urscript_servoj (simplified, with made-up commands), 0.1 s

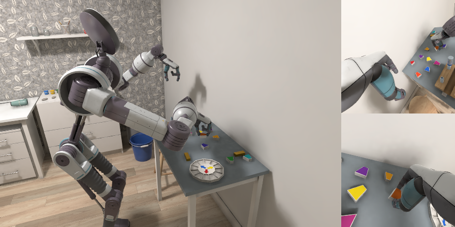R joints 90 16 -86 99 28 -94 94, 706 115 71, 1 0 -100, 97 -24 1, 21, tips 21 29 153, 23 85 155, 9 55 84. L joints 20 64 36 126 75 -93 10, 519 504 362, 0 1 -100, -98 18 0, 40, tips 21 -16 153, 22 -99 154, 8 -54 93. Torso joints 461. Base. Camera 440 -1241 828, 3 92 -40, 100 -4 -3
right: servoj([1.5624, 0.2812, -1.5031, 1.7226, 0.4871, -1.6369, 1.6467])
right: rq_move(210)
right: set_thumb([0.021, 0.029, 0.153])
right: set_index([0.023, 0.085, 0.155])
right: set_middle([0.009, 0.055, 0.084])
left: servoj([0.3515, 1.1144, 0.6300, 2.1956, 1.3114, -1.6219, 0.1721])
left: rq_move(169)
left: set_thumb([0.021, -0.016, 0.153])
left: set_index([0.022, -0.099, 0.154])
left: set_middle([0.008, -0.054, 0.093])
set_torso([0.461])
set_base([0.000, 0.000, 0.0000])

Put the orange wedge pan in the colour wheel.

right: servoj([1.5942, 0.4351, -1.5290, 1.8172, 0.5391, -1.3981, 1.3993])
right: rq_move(242)
right: set_thumb([0.023, 0.046, 0.149])
right: set_index([0.025, 0.068, 0.151])
right: set_middle([0.009, 0.055, 0.080])
left: servoj([0.3943, 1.1215, 0.4287, 2.1953, 1.3763, -1.4807, 0.0131])
left: rq_move(170)
left: set_thumb([0.022, -0.017, 0.153])
left: set_middle([0.008, -0.054, 0.094])
set_base([0.000, 0.000, 0.0003])
